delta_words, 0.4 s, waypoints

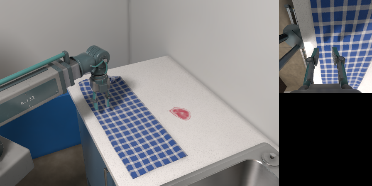R -155 757 986, 0 100 0, 90 0 44, 36. Base. Camera 1726, 0 58 82, 100 -1 0

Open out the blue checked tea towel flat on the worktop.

R left 4 down 26 near 26 B500500500
